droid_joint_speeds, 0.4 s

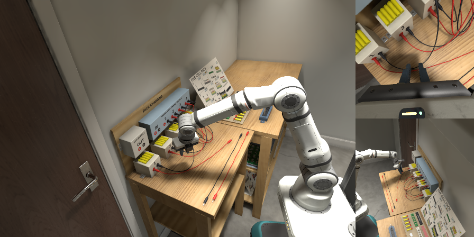R joints 2 19 97 -21 54 67, 618 -86 108, 18 -29 -94, -85 -52 0, 21. Torso joints 361. Base. Camera 454 681 821, 18 -81 -55, -98 -14 -12

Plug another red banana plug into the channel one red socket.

[0.21, -0.17, 0.27, -0.08, 0.07, 0.54, 0.81, 0.000, 0.000, 0.000, 0.000]
